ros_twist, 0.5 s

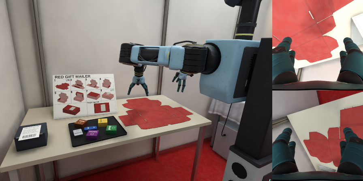R 619 -171 959, 38 -1 -92, -89 25 -37, 112, tips 19 -66 131, 19 66 131, -19 66 131, -19 -66 131. L 589 201 940, 19 -10 -98, 48 88 0, 112, tips 19 66 131, 19 -66 131, -19 -66 131, -19 66 131. Base. Camera -376 666 1273, 87 -40 -28, -41 -91 4

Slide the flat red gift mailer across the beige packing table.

right_twist: {linear: {x: 0.057, y: 0.020, z: -0.078}, angular: {x: -0.13, y: -0.09, z: 0.30}}
right_gripper: {position: 0.112}
right_thumb: {thumb_x: 0.000, thumb_y: 0.000, thumb_z: 0.000}
right_index: {index_x: 0.000, index_y: 0.000, index_z: 0.000}
right_middle: {middle_x: 0.000, middle_y: 0.000, middle_z: 0.000}
right_ring: {ring_x: 0.000, ring_y: 0.000, ring_z: 0.000}
left_twist: {linear: {x: 0.046, y: 0.028, z: -0.079}, angular: {x: -0.15, y: 0.01, z: 0.62}}
left_gripper: {position: 0.112}
left_thumb: {thumb_x: 0.000, thumb_y: 0.000, thumb_z: 0.000}
left_index: {index_x: 0.000, index_y: 0.000, index_z: 0.000}
left_middle: {middle_x: 0.000, middle_y: 0.000, middle_z: 0.000}
left_ring: {ring_x: 0.000, ring_y: 0.000, ring_z: 0.000}
cmd_vel: {linear: {x: 0.000, y: 0.000}, angular: {z: 0.000}}
